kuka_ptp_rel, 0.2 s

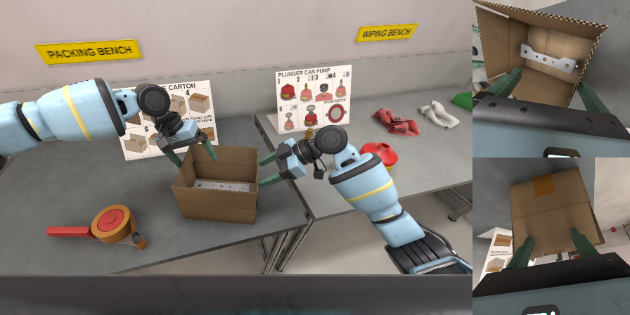R joints 43 26 -29 102 76 -85 -41, 455 -83 167, 6 73 -68, -100 9 0, 73. L joints 98 37 -95 92 106 -70 46, 477 121 196, -5 -36 -93, 9 93 -36, 110. Torso joints 519. Base. Head 0 45. Camera 90 0 596, 71 0 -71, 0 -100 0

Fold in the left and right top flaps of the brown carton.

R: PTP_REL {A1 0.00, A2 -0.11, A3 -0.10, A4 0.00, A5 -0.11, A6 0.09, A7 0.06}
L: PTP_REL {A1 0.05, A2 -0.37, A3 0.07, A4 -0.14, A5 -0.04, A6 -0.04, A7 0.27}
